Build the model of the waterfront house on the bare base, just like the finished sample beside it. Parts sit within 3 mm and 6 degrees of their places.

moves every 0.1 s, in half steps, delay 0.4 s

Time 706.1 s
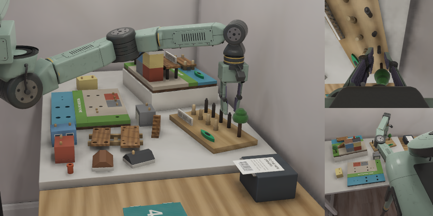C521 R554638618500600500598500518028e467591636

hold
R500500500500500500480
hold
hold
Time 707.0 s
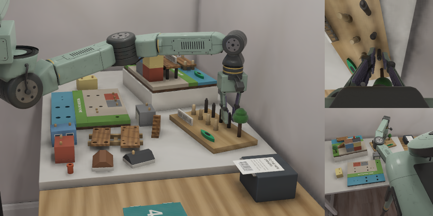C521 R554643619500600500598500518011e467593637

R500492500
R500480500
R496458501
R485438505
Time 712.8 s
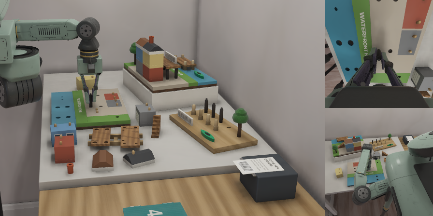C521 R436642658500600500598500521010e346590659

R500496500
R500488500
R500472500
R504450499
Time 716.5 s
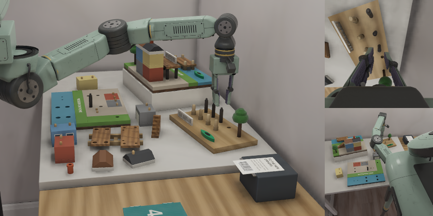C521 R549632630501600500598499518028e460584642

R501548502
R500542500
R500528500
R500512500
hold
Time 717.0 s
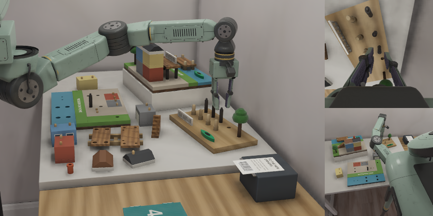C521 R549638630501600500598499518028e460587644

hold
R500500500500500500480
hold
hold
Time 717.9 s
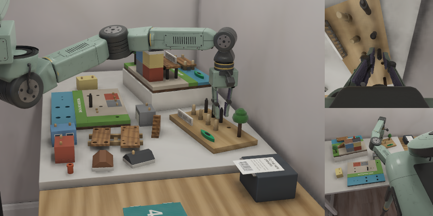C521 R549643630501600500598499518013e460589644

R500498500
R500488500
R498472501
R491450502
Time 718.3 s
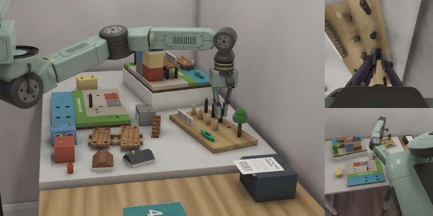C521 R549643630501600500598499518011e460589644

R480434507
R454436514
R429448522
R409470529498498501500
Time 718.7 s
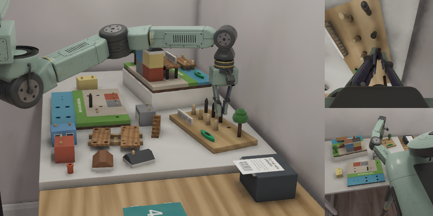C521 R549639630501600500598499518011e459586644

R400486531
R393496532
R393500532500500503500
R393500532
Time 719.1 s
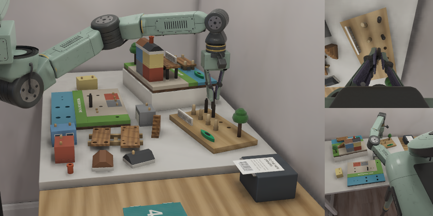C521 R537627633501600501598498518011e447580653

R393500532
R394500533498498501500
R396500532
R394500531
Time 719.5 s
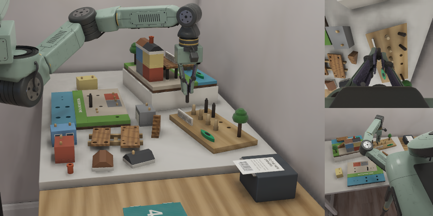C521 R515626639501600501598499519011e425577664

R391500533
R391500533
R391500533500498503500
R391500533
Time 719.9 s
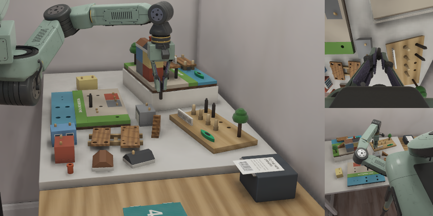C521 R492626646501600501598499520011e402578669

R394500531e392512485
R396506532
R401516530
R423534524498498501500
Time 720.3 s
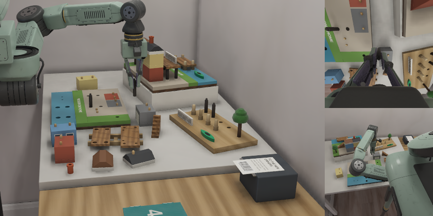C521 R470626652501600501598499520011e379580669

R451544516
R478542506
R493534501
R500518500
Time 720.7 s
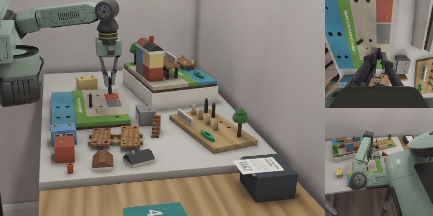C521 R448628658501600501598499521011e358586664

hold
hold
R500500500
hold
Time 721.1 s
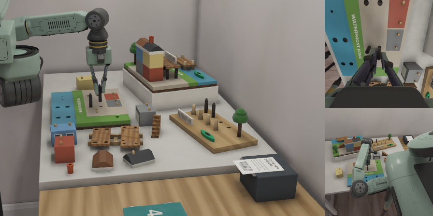C521 R444636659500600500598500521011e355590664

hold
R500502500
R502506499
R502510499
R502512499
R500512500
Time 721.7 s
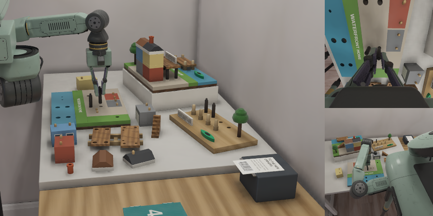C521 R444636660500600500598500521011e355590664

R500512500
R500512500
R500512500
R500512500
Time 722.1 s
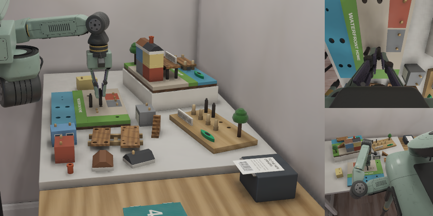C521 R444639659500600500598500521011e355591664

R500512500
R500512500
R500510500
hold
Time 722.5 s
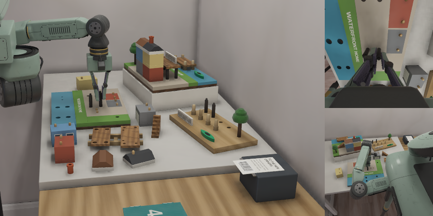C521 R444641659500600500598500521011e355592665

hold
hold
hold
hold
R500500500
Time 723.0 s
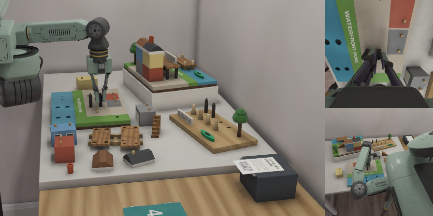C521 R444642659500600500598500521011e355593665

hold
hold
hold
R500500500500500500511
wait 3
R500496500
R500488500
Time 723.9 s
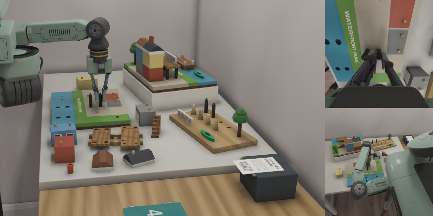C521 R444642659500600500598500521017e355593665

R501472502
R506450500
R516442497500500500506
R537452491
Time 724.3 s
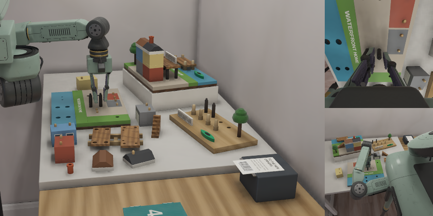C521 R444641659500600500598500521022e355593665

R562470486498502501500
R585484485
R601492482
R604498479
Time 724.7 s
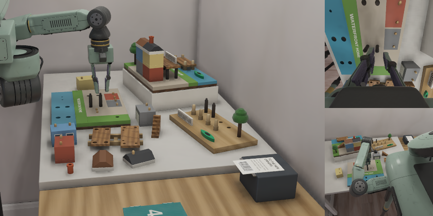C521 R448631659501600500598499521028e359587665

R605498478502502499500
R605498478
R608498478
R605498481
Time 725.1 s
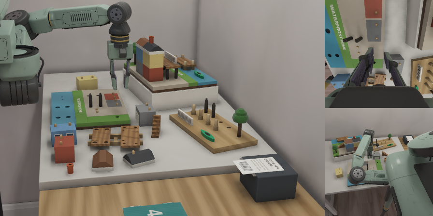C521 R468628655499600499598501521028e380582670

R605496481
R606496479
R606498479500502497500
R605500481
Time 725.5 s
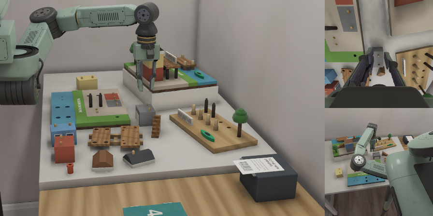C521 R491628651499600500598501520028e404580670

R606498479
R606498479502502499500
R606498479
R601500482
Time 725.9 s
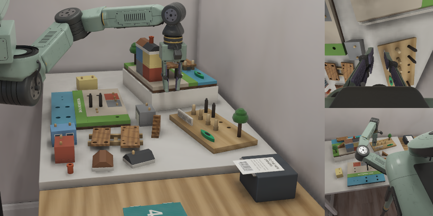C521 R513627647499600499598501519028e426580665

R589506484
R560522490
R536530495
R517532501
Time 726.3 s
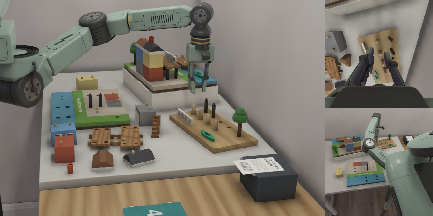C521 R535626643499600499598501518028e447581653

R504526502
R498514501
hold
R500500500
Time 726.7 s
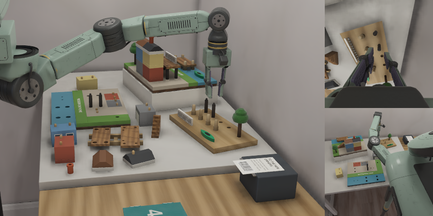C521 R544631641500600500598500518028e456585647

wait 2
R500508503
R498520504
R498536504
R500546503
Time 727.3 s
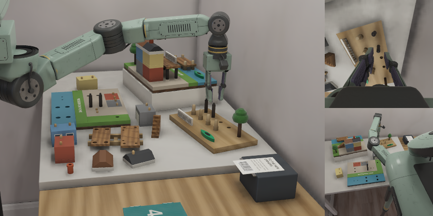C521 R544633641500600500598500518028e455585648

R500542500
R500528500
R499514498
hold
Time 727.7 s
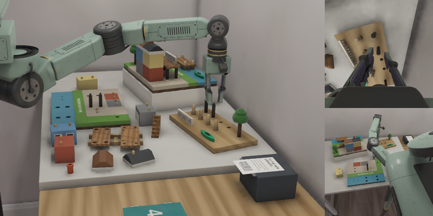C521 R544638642500600500598500518028e455588649

hold
hold
R501498502500500500480
hold
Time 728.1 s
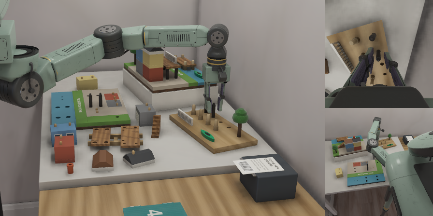C521 R544644642500600500598500518028e454590650

hold
hold
hold
hold
R500494500
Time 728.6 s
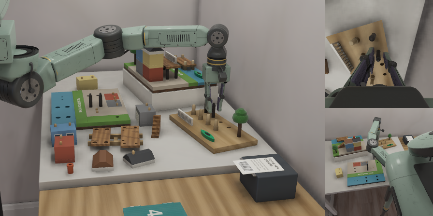C521 R544643642500600500598500518017e454590650

R500480500500500500497
R496460501
R485440505
R463436516
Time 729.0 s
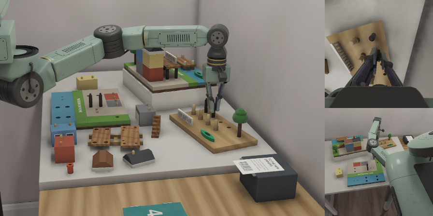C521 R544643642500600500598500518009e454590650

R437446528
R415458536
R403462541
R399464542
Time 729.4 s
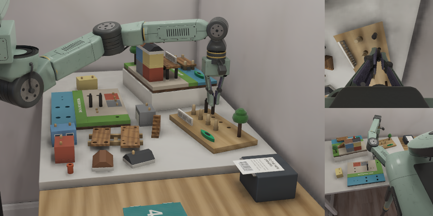C521 R542634643500600500598500518009e451585651

R399466542498498501500
R396468545
R396472545
R396478545
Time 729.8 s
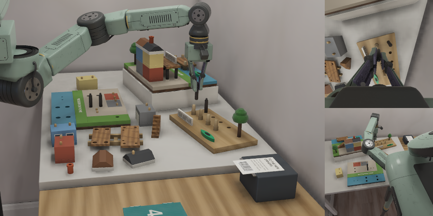C521 R524625650501600500598499518009e433579661

R396484545
R395490546
R392498546500498503500e396500508
R393506545
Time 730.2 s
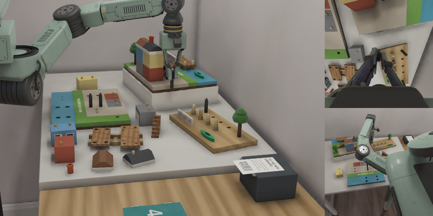C521 R502618659501600500598499519009e411576668

R393512545
R396520545
R397524546
R398528544498498501500
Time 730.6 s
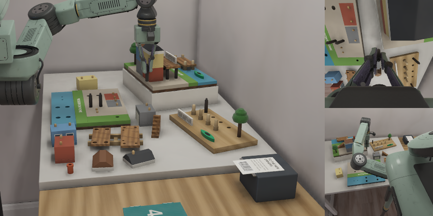C521 R480616668500600501598499520009e389577669

R395530543e401510472
R399532542e406496462
R399532542e413504461
R414534538
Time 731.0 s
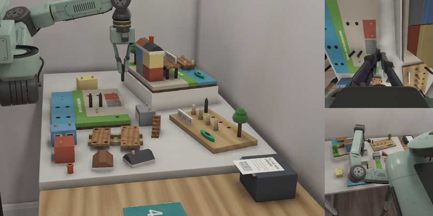C521 R458621677500600500598500520009e368583667

R435540529
R460542518
R482538507
R497526500
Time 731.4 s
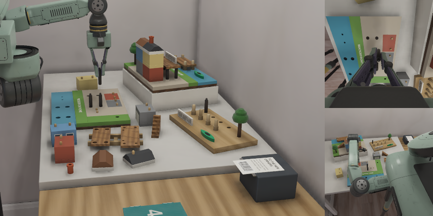C521 R436627685500600500598500521009e350585660

R502512499
hold
hold
hold
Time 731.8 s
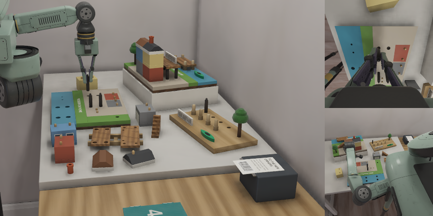C521 R429636689500600500598500520009e345589658

hold
R501502502
R501506502
R501512502
R501512502
R500512500
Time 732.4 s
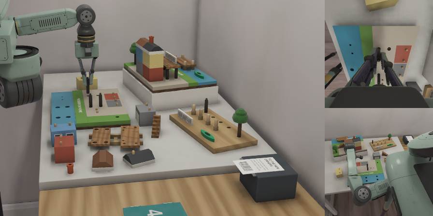C521 R429636689500600500598500521009e345589658

R500512500
R500512500
R500512500
R500512500
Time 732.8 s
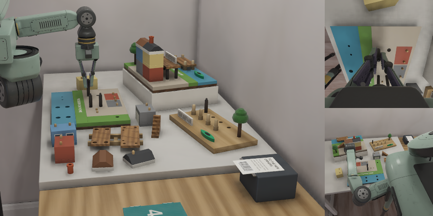C521 R430639689500600500598500521009e345591659

R500512500
R500510500
R500508500
hold
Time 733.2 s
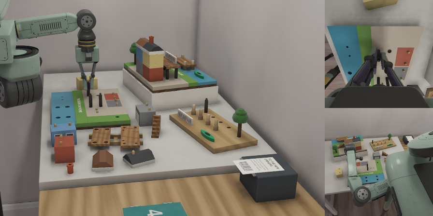C521 R430641689500600500598500521009e345592659

hold
R500500500
hold
hold
hold
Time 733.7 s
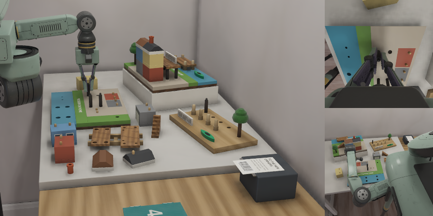C521 R430642689500600500598500521009e345592659

R500500500500500500513
hold
hold
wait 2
R500492500
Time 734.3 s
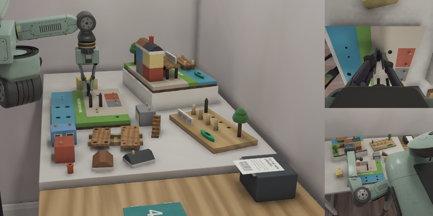C521 R429642689500600500598500521017e345592659

R500478500
R504456499
R510440494500500500506
R527446479
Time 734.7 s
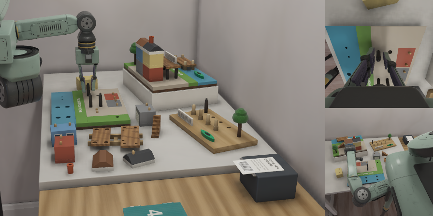C521 R429642689500600500598500521022e345592659

R546462465
R569482451
R584492441
R590498436
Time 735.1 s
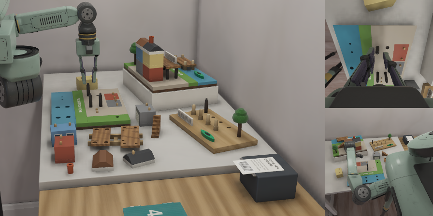C521 R432631687500600500598500521028e348587659

R588498437
R593498436
R594498440
R597496447499502498500
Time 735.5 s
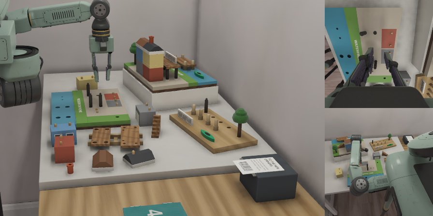C521 R449629676500600500598500521028e360582664

R601496452
R604498458
R606498464502502499500
R608498472
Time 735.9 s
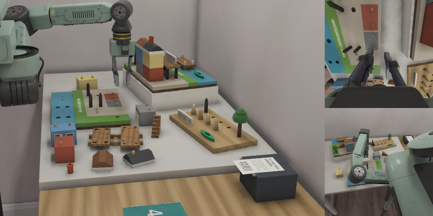C521 R469628663499600500598501520028e380578669

R608496478
R612496485
R611498491
R612498495
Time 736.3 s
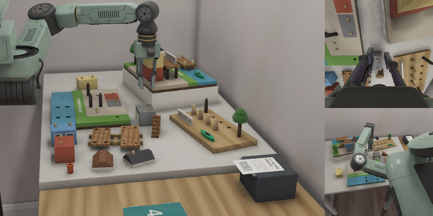C521 R491628656499600500598501519028e403577669

R611498497
R606498501
R601502500502502499500
R579512500
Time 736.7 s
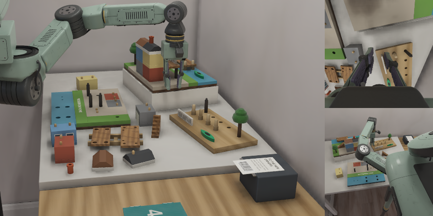C521 R515627653499600500598501519028e426578664

R554526501
R527532503
R508530503
R501518502
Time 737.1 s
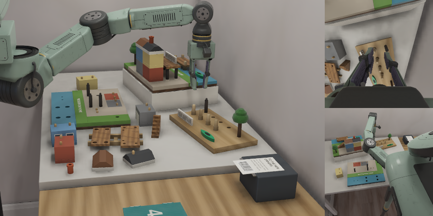C521 R535627653499600500598501518028e447581653

R498508501
hold
hold
hold
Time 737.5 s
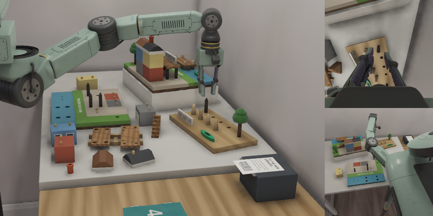C521 R539633653499600500598501518028e450584652

R500508503
R500520503
R498536501
R500544500
R501540502
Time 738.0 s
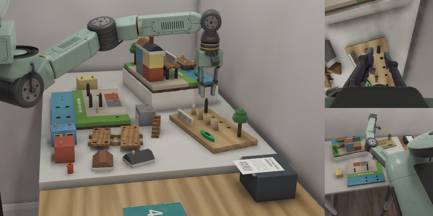C521 R539634653500600500598500518028e449584653

R500528500499502498500
R500512500
R500502500500500500500
hold
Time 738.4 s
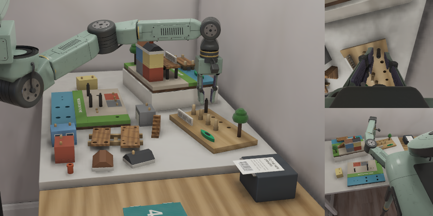C521 R539642654500600500598500518028e449588654

hold
hold
R498500501500500500479
hold
